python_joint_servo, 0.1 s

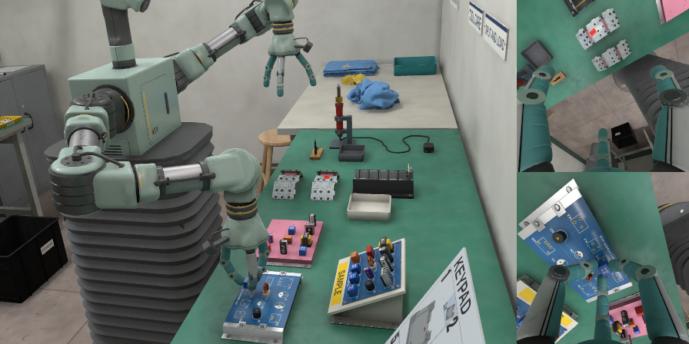R joints 82 67 -88 102 -126 103 63, 457 -404 53, 0 0 -100, -51 86 0, 18, tips 0 -17 147, 15 9 146, -15 8 146. L joints 121 45 -92 109 -107 126 -67, 417 212 311, 0 0 -100, 0 -100 0, 142, tips 0 82 147, 71 -41 147, -71 -41 147. Torso joints 315. Base. Camera 753 -1245 637, -27 89 -37, 96 26 -8
right.servo_j([1.434, 1.165, -1.540, 1.781, -2.201, 1.791, 1.100])
right.gripper.move(0.018)
right.move_thumb(0.000, -0.017, 0.147)
right.move_index(0.015, 0.009, 0.146)
right.move_middle(-0.015, 0.008, 0.146)
left.servo_j([2.108, 0.778, -1.606, 1.909, -1.865, 2.192, -1.173])
left.gripper.move(0.142)
left.move_thumb(0.000, 0.082, 0.147)
left.move_index(0.071, -0.041, 0.147)
left.move_middle(-0.071, -0.041, 0.147)
torso.move(0.315)
base.move(0.000, 0.000, 0.000)

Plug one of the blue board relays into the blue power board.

right.servo_j([1.438, 1.162, -1.553, 1.782, -2.202, 1.784, 1.108])
right.gripper.move(0.003)
right.move_thumb(0.000, -0.015, 0.146)
right.move_index(0.013, 0.007, 0.146)
right.move_middle(-0.012, 0.006, 0.145)
left.servo_j([2.109, 0.778, -1.606, 1.909, -1.865, 2.193, -1.173])
